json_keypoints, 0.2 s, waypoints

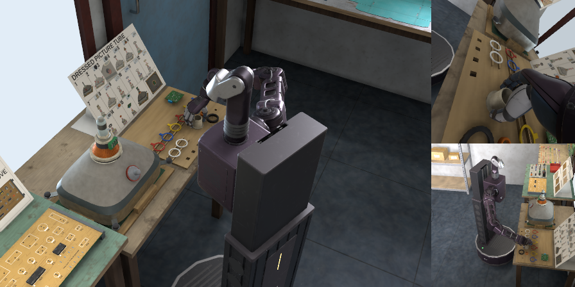R 500 -274 728, 0 -1 -100, 18 98 -1, 47, tips 13 10 104, 18 69 105, 3 69 105, -10 69 102, -23 71 92. Base. Camera -601 732 2067, 50 -51 -70, -69 -73 3
{"arm": {"points": [500.8, -273.7, 848.3, 494.5, -307.1, 728.5, 506.4, -241.6, 728.1], "thumb": [12.6, 9.7, 104.4], "index": [17.9, 68.7, 105.4], "middle": [3.4, 69.1, 105.3], "ring": [-10.2, 69.2, 101.9], "little": [-23.4, 70.7, 91.7]}, "base": [0.0, 0.0, 0.000]}

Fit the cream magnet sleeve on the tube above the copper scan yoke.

{"arm": {"points": [500.8, -273.7, 848.6, 495.5, -302.4, 728.8, 505.6, -246.4, 728.4], "thumb": [12.6, 14.8, 104.4], "index": [17.9, 63.7, 105.4], "middle": [3.4, 64.1, 105.4], "ring": [-10.2, 64.2, 101.9], "little": [-23.4, 65.7, 91.7]}, "base": [0.2, 0.0, 0.000]}
